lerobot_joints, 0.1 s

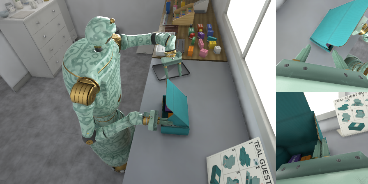R joints 0 14 -21 125 -34 -37 60, 518 -174 108, 100 4 -1, 4 -100 -4, 2. L joints 88 36 -60 111 116 -106 40, 508 80 236, 24 -40 -88, -90 -44 -4, 70. Torso joints 265. Base. Camera 510 -736 927, -20 67 -72, 98 21 -7
{"right_j1.pos": 0.2, "right_j2.pos": 13.7, "right_j3.pos": -21.3, "right_j4.pos": 125.4, "right_j5.pos": -33.7, "right_j6.pos": -36.8, "right_j7.pos": 59.9, "right_grip.pos": 2, "left_j1.pos": 88.4, "left_j2.pos": 35.8, "left_j3.pos": -59.9, "left_j4.pos": 111.2, "left_j5.pos": 116.1, "left_j6.pos": -106.0, "left_j7.pos": 40.0, "left_grip.pos": 64, "t1.pos": 264.8, "forward.pos": 0.0, "left.pos": 0.0, "turn_left.pos": 0.0}

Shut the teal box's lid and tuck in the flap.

{"right_j1.pos": 0.1, "right_j2.pos": 13.6, "right_j3.pos": -21.1, "right_j4.pos": 125.3, "right_j5.pos": -34.1, "right_j6.pos": -36.2, "right_j7.pos": 60.3, "right_grip.pos": 0, "left_j1.pos": 100.7, "left_j2.pos": 23.6, "left_j3.pos": -69.1, "left_j4.pos": 96.9, "left_j5.pos": 130.1, "left_j6.pos": -118.4, "left_j7.pos": 38.6, "left_grip.pos": 64, "t1.pos": 264.8, "forward.pos": 0.0, "left.pos": 0.0, "turn_left.pos": 0.0}
